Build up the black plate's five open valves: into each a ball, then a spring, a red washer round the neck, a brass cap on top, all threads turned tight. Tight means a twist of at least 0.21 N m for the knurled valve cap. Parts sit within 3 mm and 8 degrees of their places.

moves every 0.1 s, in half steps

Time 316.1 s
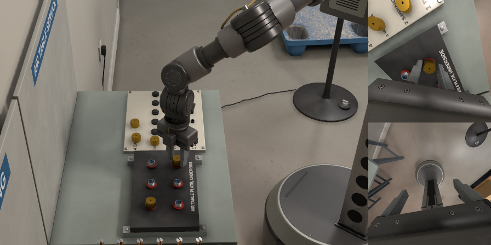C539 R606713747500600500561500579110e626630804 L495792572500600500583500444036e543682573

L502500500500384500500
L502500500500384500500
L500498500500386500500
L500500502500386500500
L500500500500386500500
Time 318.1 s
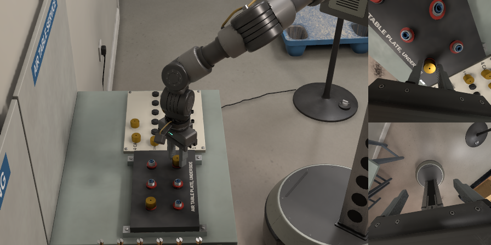C539 R606713747500600500561500579110e626630804 L495792572499600500436500577029e543682573

L500500500500602498500
L500500500500612500500
L500500500500616500500
L500500500500616500490
L500500500500616500500
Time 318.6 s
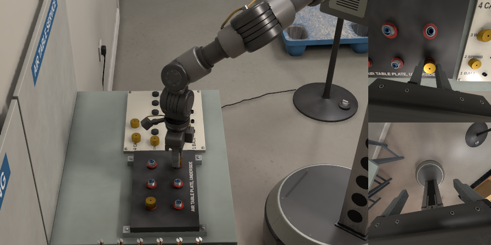C539 R606713747500600500561500579110e626630804 L495792572500600500529500596028e543682573

L500500500500614500500
L500500500500616500500
L500500500500614500500
L500500500500614500500
L500500500500614502500
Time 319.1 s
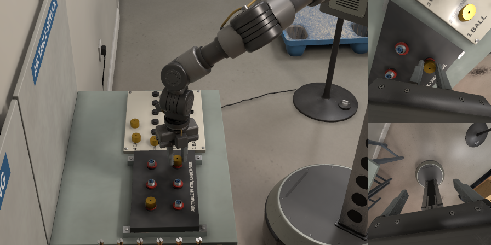C539 R606713747500600500561500579110e626630804 L495792572500600500597500523028e543683573

L500500502500614502500
L500500502500616500500
L500500502500616500500
L502500500500616500500
L502500500500614500500
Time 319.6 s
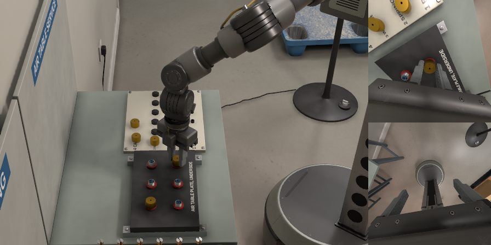C539 R606713747500600500561500579110e626630804 L495792572500600500568500427028e542682573

L502500500500614500500
L502500500500614500500
L502500500500614500500
L502500500500614500500
L502500500500614500500
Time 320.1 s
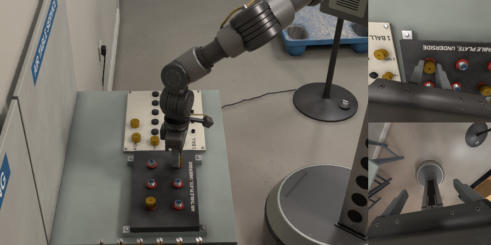C539 R606713747500600500561500579110e626630804 L495792572500600500472500404028e542682574

L502500500500616500500
L500500500500616500500
L500500500500616500500
L500500500500614500500
L500500500500606500500
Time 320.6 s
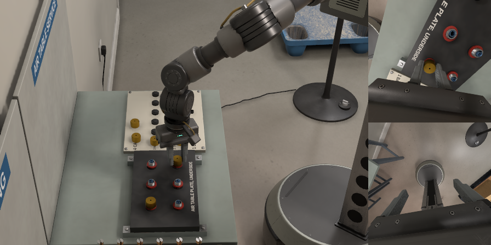C539 R606713747500600500561500579110e626630804 L495793572500600500403500476028e542682574

L500500500500568500500
L500500500500528500500
hold
hold
L500500500500476500510
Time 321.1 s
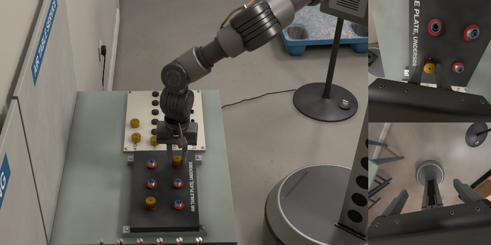C539 R606713747500600500561500579110e626630804 L495793572500600500400500507028e542682574

L500500500500448500508
L500500500500420500500
L502500500500398500500
L502498500500386500500
L500498500500384500500
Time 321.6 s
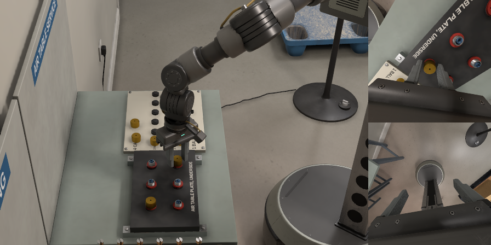C539 R606713747500600500561500579110e626630804 L495793572500600500422500437036e542682574

L500500500500386500500
L500500500500386500500
L500500500500386500500
L500500502500384500500
L500500502500386500500
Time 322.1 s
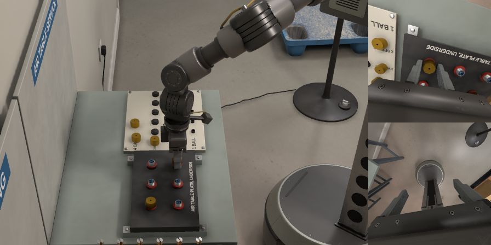C539 R606713747500600500561500579110e626630804 L495793572500600500515500401036e542682574

L502498500500386500500
L502498500498386500500
L500500500500384500500
L500500500500386500500
L500500500500386500500
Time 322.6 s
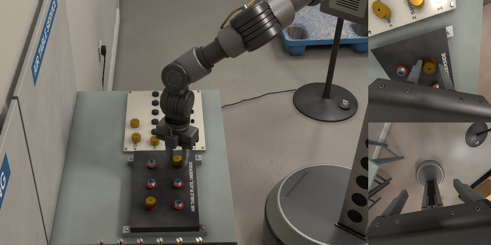C539 R606713747500600500561500579110e626630804 L495793572500600500593500463036e542682574

L500500502500386500500
L502500500500386500500
L502498500500386500500
L500498500500384500500
L500498500500384500500
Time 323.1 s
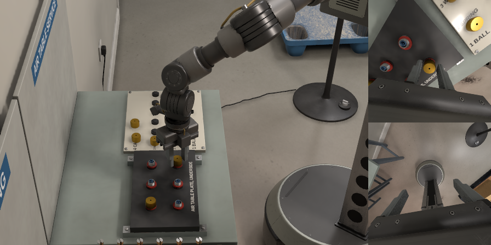C539 R606713747500600500561500579110e626630804 L495793572500600500578500562036e543682573

L500500500500386500500
L500500500500386500500
L502500500500386500500
L502500500500386500500
L500500500500384500500
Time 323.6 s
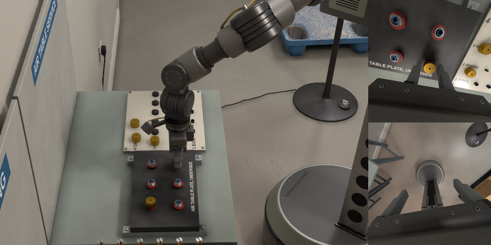C539 R606713747500600500561500579110e626630804 L495793572500600500486500599036e543682573

L500500500500386500500
L500498502500394500500
L500498502500430500500
hold
hold
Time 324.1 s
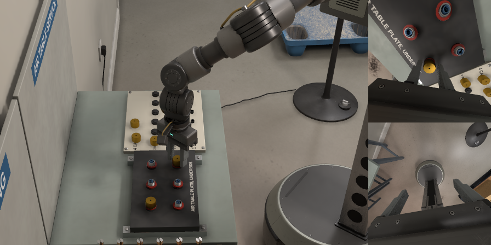C539 R606713747500600500561500579110e626630804 L495792573500600500424501565036e542683574

hold
L502500500500524502485
L500500500500550502500
L500500500500580500500
L500500500500602500500
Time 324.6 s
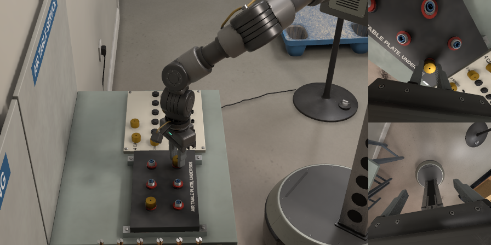C539 R606713747500600500561500579110e626630804 L495793572500600500449500586028e543682573

L500500500500612500500
L500500500500614500492
L500500500500616500500
L500500500500616500500
L500500500500614500500
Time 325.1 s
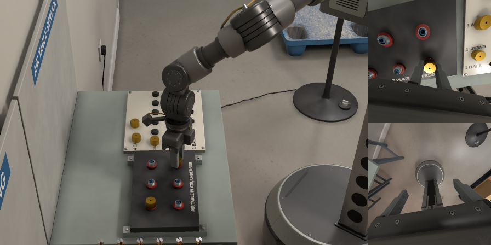C539 R606713747500600500561500579110e626630804 L495793572500600500548500588028e543682573

L500500500498614500500
L500500502498616500500
L500500502500616500500
L500500502500614500500
L500500502500616500500
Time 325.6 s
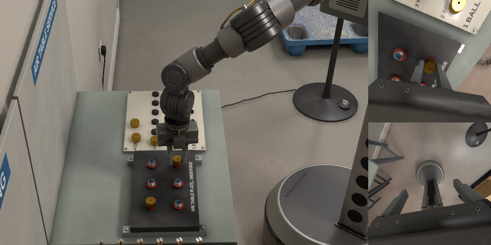C539 R606713747500600500561500579110e626630804 L495793572500600500600500502028e542682574

L502500502500614500500
L502500502500614500500
L502500502500616500500
L502500502500616500500
L502500502500614500500
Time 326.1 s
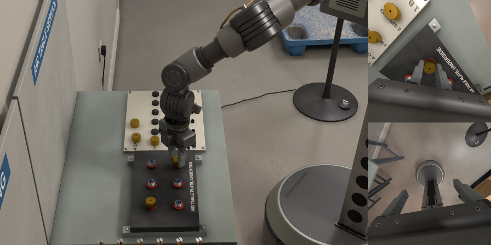C539 R606713747500600500561500579110e626630804 L495793572500600500552500415028e542682574

L502500502500616500500
L502500500500616500500
L502500500500614500500
L502500500500614500500
L502500500498614500500
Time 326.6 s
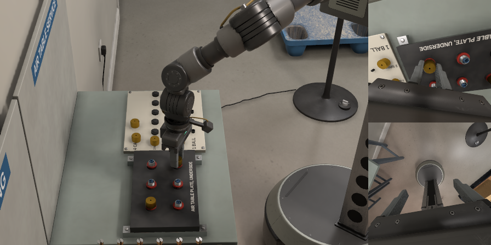C539 R606713747500600500561500579110e626630804 L495793572500600500453500412028e542682574

L502500500498616500500
L502500500500614500500
L502500500500614500500
L502500500500606500500
L500500500500568500500
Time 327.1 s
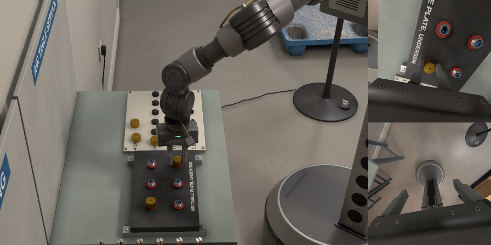C539 R606713747500600500561500579110e626630804 L495793573500600500400500495028e542681574

L500500500500526500500
hold
hold
L500500500500476500510
L500500500500450500508
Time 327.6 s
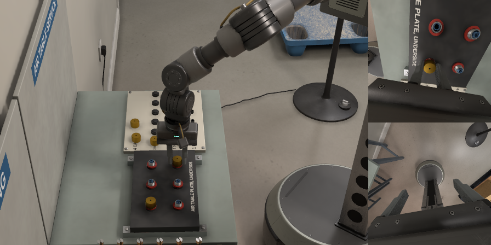C539 R606713747500600500561500579110e626630804 L495793573500600500400500501028e542682574

L502500500500420500500
L502498500500398500500
L500498500500388500500
L500498500500386500500
L500500500500384500500
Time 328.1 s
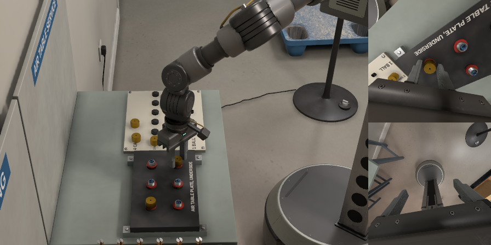C539 R606713747500600500561500579110e626630804 L495793572500600500437500423036e542682574

L500500500500386500500
L500500500500384500500
L500500500500384500500
L500500500500386500500
L500500500500386500500
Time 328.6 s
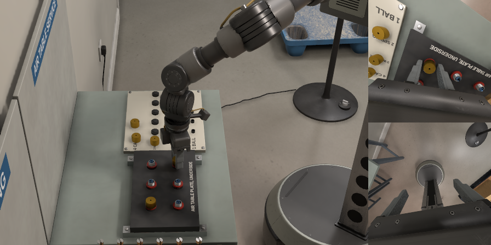C539 R606713747500600500561500579110e626630804 L495793572500600500535500406036e542682574

L500498500500384500500
L502498500500384500500
L502500502500384500500
L500500502500386500500
L500500500500386500500
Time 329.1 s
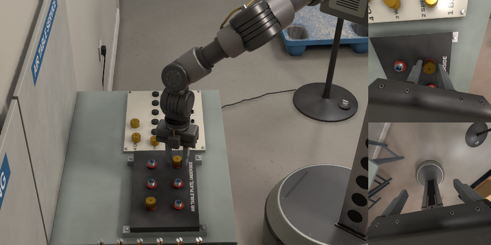C539 R606713747500600500561500579110e626630804 L495793573500600500599500484036e542682574

L500500500500386500500
L500500500500384500500
L500498500500394500500
L502498500500432500500
L502500500500474500500
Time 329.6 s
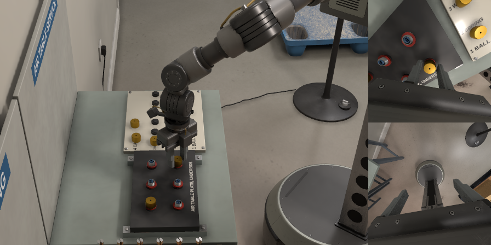C539 R606713747500600500561500579110e626630804 L495793572500600500574500568036e542682574

hold
hold
L500498500500524500485
L500498500500550500500
L500500500500580500500
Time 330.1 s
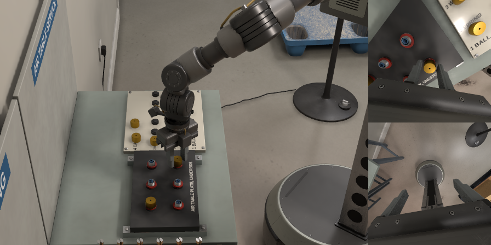C539 R606713747500600500561500579110e626630804 L495793572500600500583500556034e542682574

L500500500500602500500
L500500502500612500500
L500500502500614500500
L502500502500616500492
L502500502500616500500
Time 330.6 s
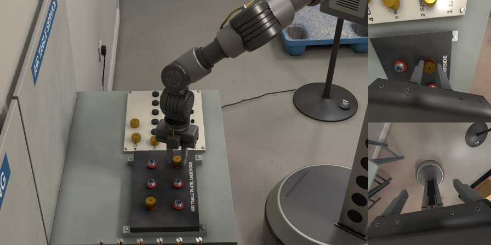C539 R606713747500600500561500579110e626630804 L495793572500600500592500461028e542682574

L502500502500614500500
L502500502500614500500
L502500502500614500500
L502500500500616500500
L502500500500614500500
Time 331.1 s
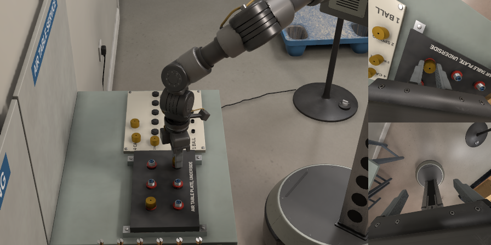C539 R606713747500600500561500579110e626630804 L495793572500600500514500401028e542682574

L502500500500616500500
L502500500500616500500
L500500500500612500500
L500500500500584500500
L502500500500556500500
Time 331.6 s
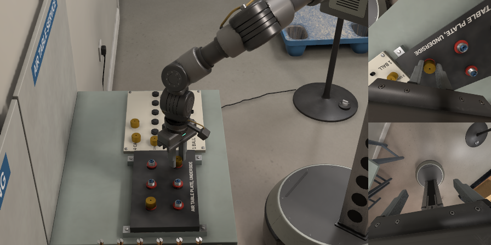C539 R606713747500600500561500579110e626630804 L495793572500600500427500432029e542682574

L500500500500542500500
L500500502500540500500
L500500502500538500500
L502500500500544500500
L500500500500490500500
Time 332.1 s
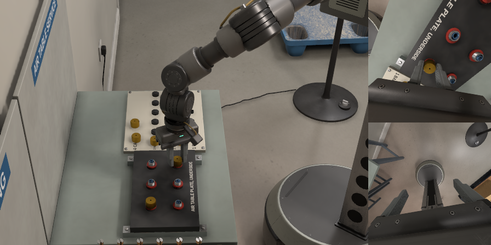C539 R606713747500600500561500579110e626630804 L495793572500600500407500464029e542682574

L500500500500472500500
hold
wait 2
L500498500500500500516
hold
hold
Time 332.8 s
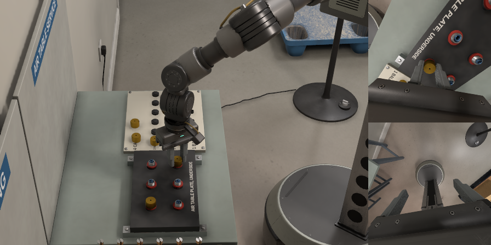C539 R606713747500600500561500579110e626630804 L495793572500600500412500452031e542682574

hold
hold
hold
L500496500500498500500
L502484500500488500500
L500474504500472500500
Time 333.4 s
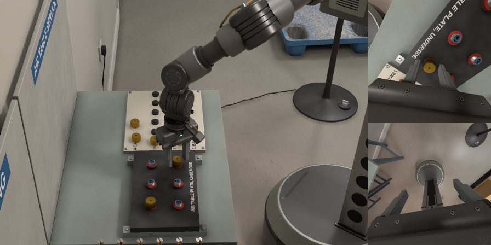C539 R606713747500600500561500579110e626630804 L495792572500600500414500449044e542680574

L492474516500446500500
L482480532500424500500
L467490552500410500500
L457496568500404500500
L451500580500404500500
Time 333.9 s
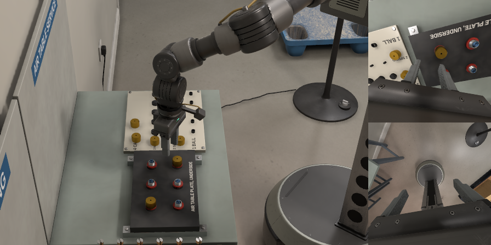C539 R606713747500600500561500579110e626630804 L488787582500600500465500406044e541687575

L447500587500402500500
L447500591500402498500e457578566
L447500593500402498500e447544575
L445502593500402500500e441520579
L445504591500404500500e447508581
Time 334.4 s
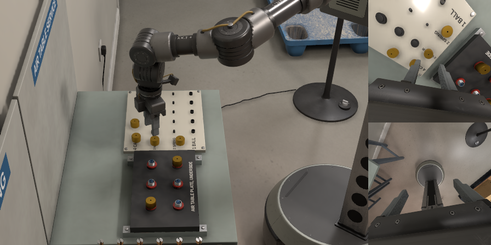C539 R606713747500600500561500579110e626630804 L474788606500600500551500414044e530703591

L445508589500402500500e447502589
L447512583498402502500e451508596
L455520570498406502500
L469528552500416500500
L482530530500438500500
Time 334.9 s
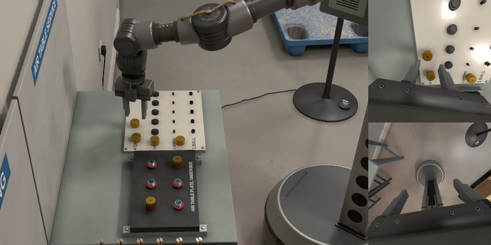C539 R606713747500600500561500579110e626630804 L462793625500600500598500482044e518706615

L492524514500462500500
L498512502500484502500
hold
hold
hold
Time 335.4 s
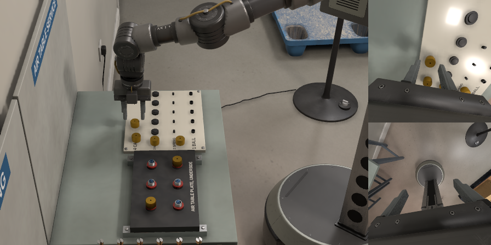C539 R606713747500600500561500579110e626630804 L461796627500600500600500499044e517708619

L502516500
L502530500
L502532502
L500522502
L500512500
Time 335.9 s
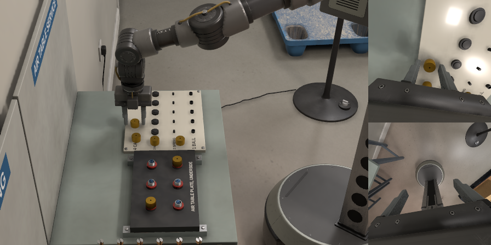C539 R606713747500600500561500579110e626630804 L461802627500600500600500499044e517711623

hold
hold
hold
L500500500500500500477
hold
hold
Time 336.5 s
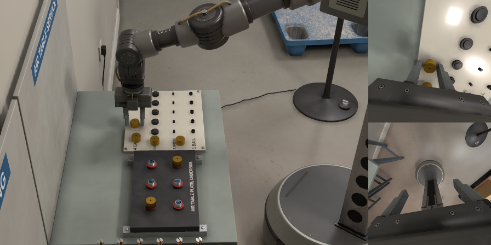C539 R606713747500600500561500579110e626630804 L461802627500600500600500499030e517711623

hold
hold
hold
L500490500500494500500
L500476500500484500490
L504460492500460500500
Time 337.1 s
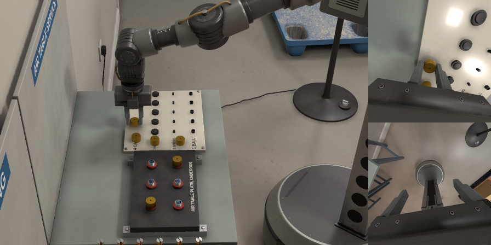C539 R606713747500600500561500579110e626630804 L461800627500600500600500504028e517710622

L506448480500428500500
L512446458502406498500
L519452434502394498500
L525464412500388500500e523470420
L527476402500388500500e529466420
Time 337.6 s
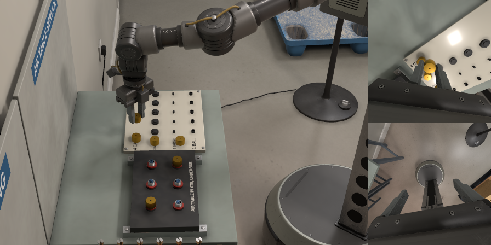C539 R606713747500600500561500579110e626630804 L464788614500600500564500576028e522705606

L531486396500386500500e531474428
L531492396500386500500
L529498398500386500500
L527498398500386500500
L525500406500390500500
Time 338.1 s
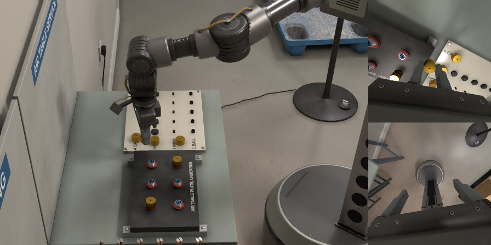C539 R606713747500600500561500579110e626630804 L472786587500600500467500594028e530701591

L523504416500390500500
L519508438500408500500
L510510460500438500500
L506510480500466500500
L502506494
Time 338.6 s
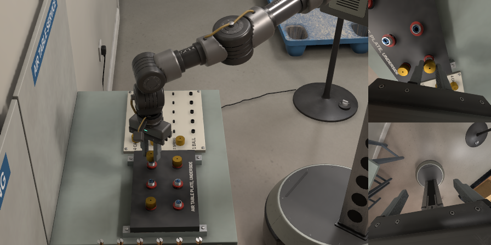C539 R606713747500600500561500579110e626630804 L476788572500600501414500551028e531702589

L500502500498496500500
L500498500
hold
hold
hold
L500506502
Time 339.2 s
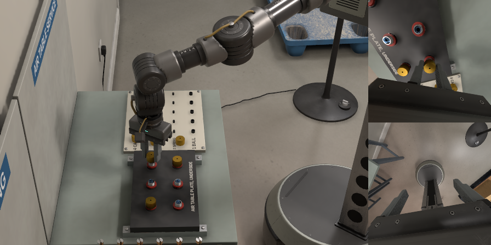C539 R606713747500600500561500579110e626630804 L476788572500600500413500549028e531702589

L500512502
L502514502
L502512500
L500510500
L500506500500504500500
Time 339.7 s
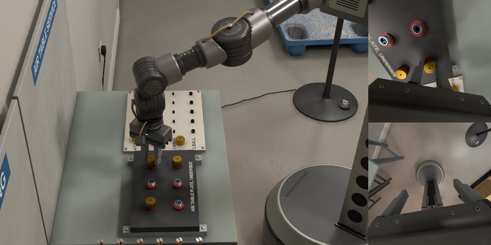C539 R606713747500600500561500579110e626630804 L477792572500600500413500549028e530704591

L500502500500524500500
L500502500500548500500
L500502500500578500500
L500502500500602500500
L500502500500614500500
